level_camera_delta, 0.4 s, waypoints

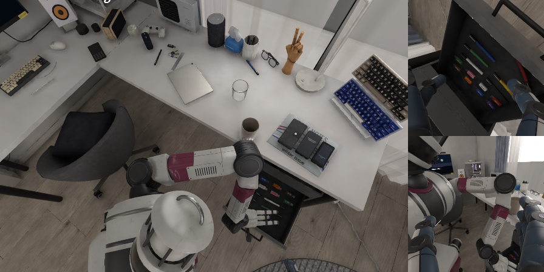R 114 603 -130, -47 7 88, 88 -1 47, 126, tips 0 -75 145, 23 74 147, 0 74 147, -23 74 147. L 192 1085 43, 57 81 12, -82 57 8, 98, tips 0 60 145, 23 -99 132, 0 -56 147, -23 -101 131. Camera 1250, -6 91 41, 100 7 0

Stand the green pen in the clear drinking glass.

R500500500 L515503509510531507471t500490501i500498498m500515500
